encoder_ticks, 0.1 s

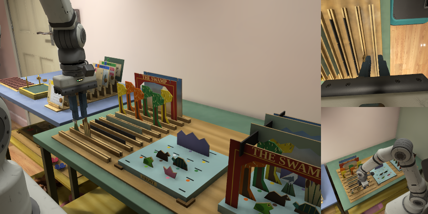R joints -41 22 123 -1 35 129, 388 280 118, 1 0 -100, -100 -3 -1, 16. Torso joints 475. Base. Camera 21 -421 411, 67 66 -34, 70 -71 -1
1586,2299,3443,2042,2448,3519,16,475,0,0,2048

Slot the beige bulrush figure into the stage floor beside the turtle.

1565,2304,3439,2050,2445,3534,16,475,0,0,2048
